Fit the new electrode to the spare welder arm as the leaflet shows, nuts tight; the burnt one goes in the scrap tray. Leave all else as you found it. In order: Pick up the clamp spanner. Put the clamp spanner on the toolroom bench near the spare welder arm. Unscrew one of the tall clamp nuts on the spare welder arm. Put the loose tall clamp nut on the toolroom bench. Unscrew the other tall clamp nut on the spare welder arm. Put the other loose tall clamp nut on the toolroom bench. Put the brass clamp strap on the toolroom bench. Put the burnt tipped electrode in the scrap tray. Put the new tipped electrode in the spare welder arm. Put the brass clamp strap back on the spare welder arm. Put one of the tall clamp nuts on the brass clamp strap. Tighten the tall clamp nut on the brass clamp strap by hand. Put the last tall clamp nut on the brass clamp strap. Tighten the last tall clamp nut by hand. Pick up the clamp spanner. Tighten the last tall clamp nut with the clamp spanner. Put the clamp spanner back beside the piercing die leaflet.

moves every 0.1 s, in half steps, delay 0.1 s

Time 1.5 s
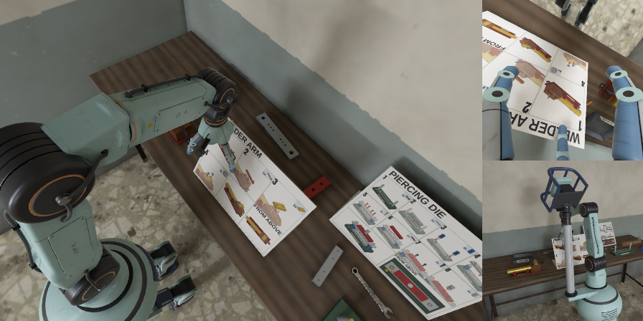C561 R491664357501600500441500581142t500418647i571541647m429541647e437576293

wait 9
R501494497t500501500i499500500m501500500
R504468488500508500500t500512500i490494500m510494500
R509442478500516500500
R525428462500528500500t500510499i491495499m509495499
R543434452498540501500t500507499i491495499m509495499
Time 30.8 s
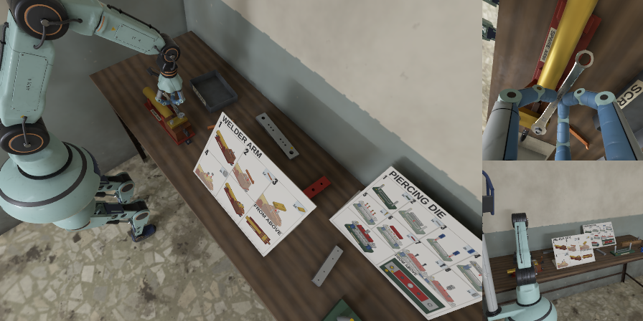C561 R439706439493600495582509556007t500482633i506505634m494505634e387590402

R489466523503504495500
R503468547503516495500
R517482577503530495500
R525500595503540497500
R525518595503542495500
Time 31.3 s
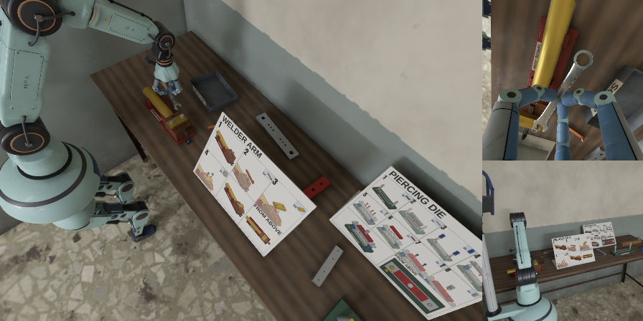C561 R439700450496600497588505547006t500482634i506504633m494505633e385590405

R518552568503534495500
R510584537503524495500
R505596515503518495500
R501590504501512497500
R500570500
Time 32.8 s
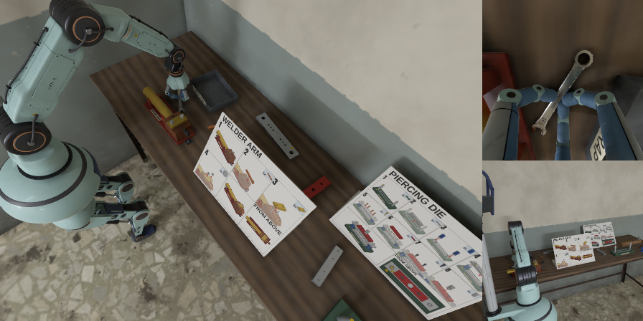C561 R443728465499600500598501518006t500482633i506505633m494505633e397608420

R500500500
hold
hold
hold
Ri496496496m505496496
Rt500503497i501499497m499499497
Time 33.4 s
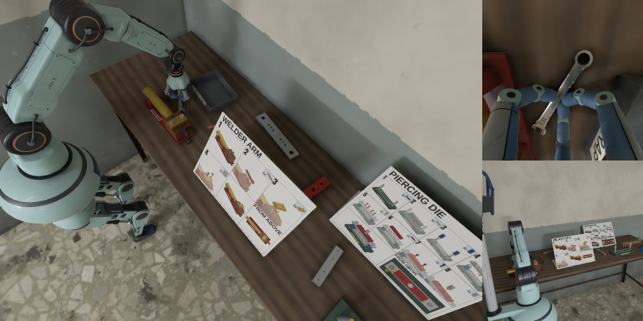C561 R443728465500600500598500518006t500482634i506505633m494505633e397608420

Rt500498499i510504499m491503499
Rt500496499i515506500m486506500
Rt500495500i515507501m486506501
Rt500497500i509504501
Ri503502500m497502500
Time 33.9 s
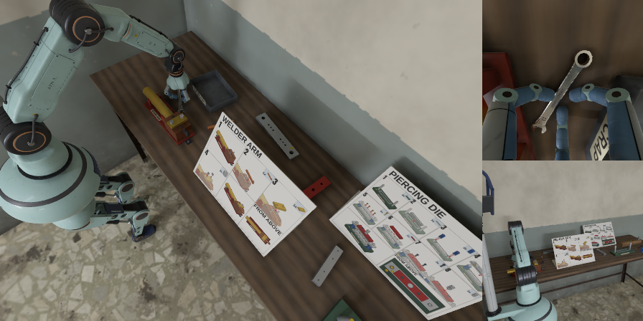C561 R443728465500600500598500518028t500478633i519510632m481510632e397608420

hold
Ri499500500m501500500
hold
Rm501500500
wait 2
R497500497501498497500
R494500496501496496500
R495500497501496496500
hold
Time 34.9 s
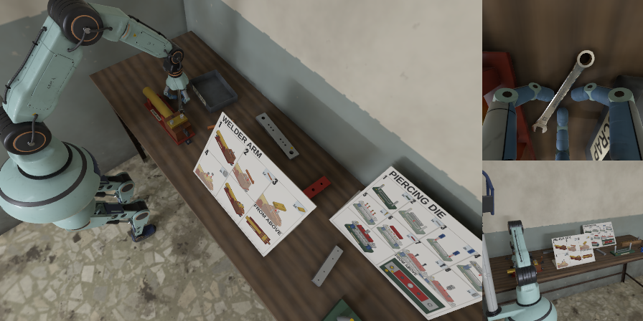C561 R442728465501600500598499519030t500477632i520511632m480511632e396607420

hold
hold
R500502500
R500504500
R502508499
R502508499
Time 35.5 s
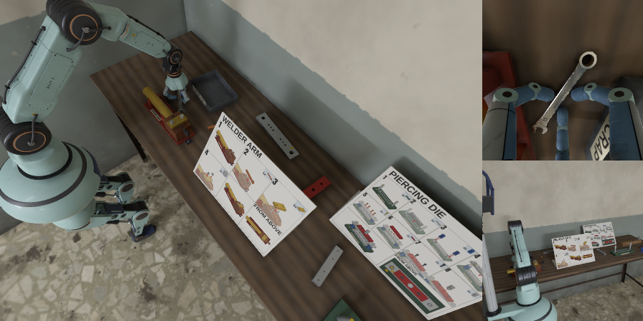C561 R442729465502600501598498520030t500477632i520511632m480511632e396607420

R500508500
R500508500
R500500500t500500501
hold
hold
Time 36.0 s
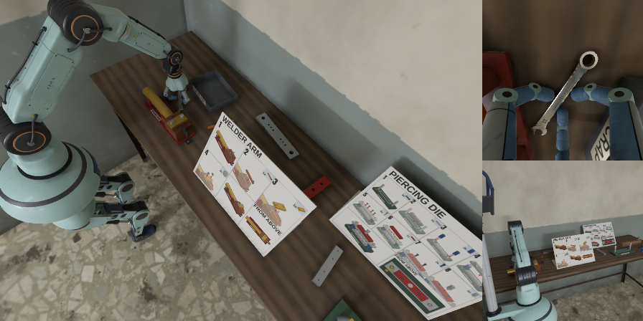C561 R442729465502600501598498520030t500477632i520511632m480511632e396607420

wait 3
Rt500504500i496498500m504498500
hold
R500502500t500504500i496498500m504498500
Rt500503500i496498500m504497500
Rt500503500i496498500m504497500
Rt500498500i496498500m504497500
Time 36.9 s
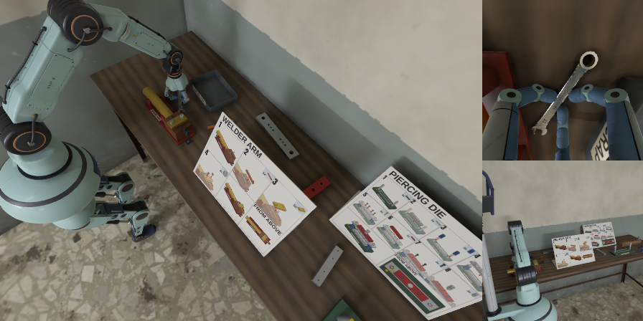C561 R442729465502600501598498520020t500482632i516509632m484509632e396607420

Ri496497500m504497500
Ri496497500m504497500
Ri496497500m504497500
Ri496497500m504497500
Ri496497500m504497500
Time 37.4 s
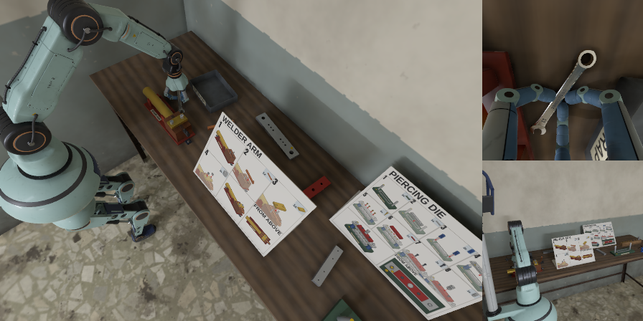C561 R442729465502600501598498520013t500480632i510506633m490506633e396607420

Ri496497500m505497500
Ri495497500m505497500
Rt500503499i498499498m502499498
Rt500505498i496498496m504497496
hold
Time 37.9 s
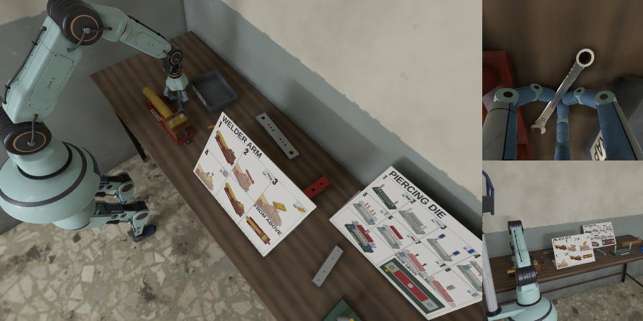C561 R442729465502600501598498520009t500479633i507504633m493504633e396607420

Rt500506498i495497496m505497496
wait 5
R500480500
R500454500499502503500
R500432500
R502420499499504504500
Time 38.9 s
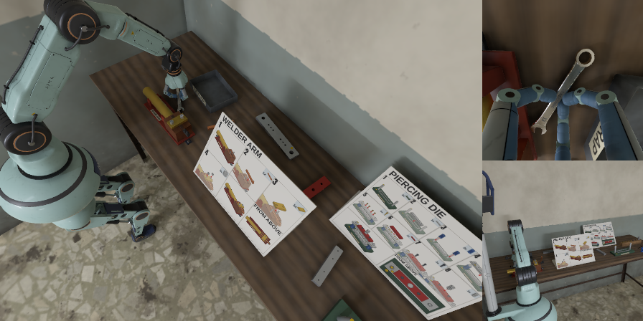C561 R442725465501600500598499520008t500481633i507505633m493505633e395605419

R502408499499506504500
R503404495499510504500
R501414472499516503500
R503430446499522503500
R505458420499526504500
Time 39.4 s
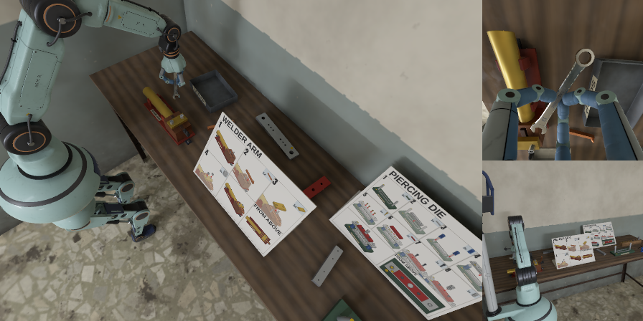C561 R442699461499600500600501509008t500481633i507505633m493505633e387592408

R506490411499526504500
R505522427499522504500
R505544452499514504500
R504546469499506504500
R505536477499502503500
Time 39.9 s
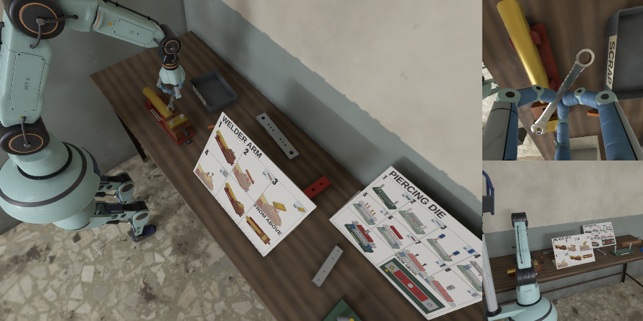C561 R444701443495600501599505491008t500481633i507505633m493505633e387590402

R502520487
hold
hold
hold
hold
hold
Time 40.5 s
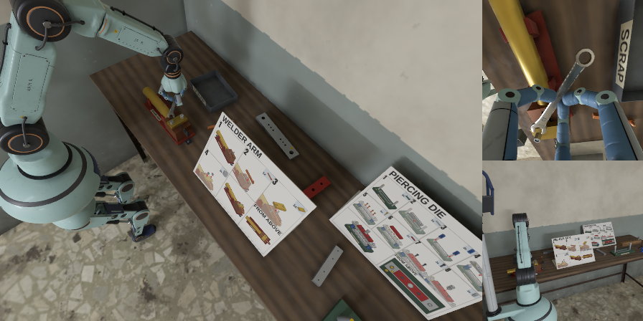C561 R444706440494600501599506490008t500481633i507505633m493505633e390591402

hold
R501500497
R502500493
R503498491
R505498490500498500500
R503500491
R502500493
